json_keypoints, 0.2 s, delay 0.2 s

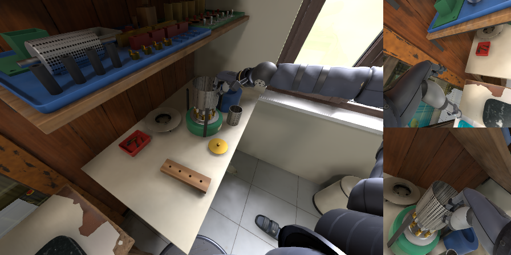R 637 -256 254, 34 15 -93, 85 38 37, 0, tips 14 39 124, 24 51 125, 6 52 125, -10 42 56, -22 42 51. L 300 398 432, 0 0 -100, -100 0 0, 96, tips 15 12 123, 21 -106 124, 4 -106 125, -13 -107 122, -28 -104 102. Base. Head -13 46. Camera 129 -20 592, 68 -16 -72, -23 -97 0
{"right": {"points": [595.8, -274.7, 365.5, 628.2, -260.0, 250.4, 645.2, -252.5, 257.9], "thumb": [14.4, 39.1, 123.9], "index": [23.7, 50.9, 125.5], "middle": [6.1, 52.5, 124.8], "ring": [-9.9, 42.5, 56.0], "little": [-21.6, 41.5, 50.8]}, "left": {"points": [300.4, 398.3, 552.0, 242.3, 398.3, 432.0, 358.3, 398.3, 431.9], "thumb": [15.1, 12.0, 123.1], "index": [21.1, -105.7, 124.2], "middle": [4.0, -106.2, 125.3], "ring": [-12.5, -106.9, 121.5], "little": [-28.1, -104.4, 102.2]}, "base": [0.0, 0.0, 0.000], "head": [-0.235, 0.798]}

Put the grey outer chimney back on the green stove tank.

{"right": {"points": [595.5, -274.9, 357.0, 628.4, -260.7, 242.0, 645.9, -253.2, 249.8], "thumb": [18.4, 60.4, 115.0], "index": [20.7, 40.0, 120.8], "middle": [5.3, 43.1, 119.6], "ring": [-10.0, 42.0, 56.4], "little": [-21.0, 40.7, 51.6]}, "left": {"points": [299.8, 399.3, 551.7, 241.7, 399.3, 431.7, 357.7, 399.3, 431.7]}, "head": [-0.233, 0.798]}
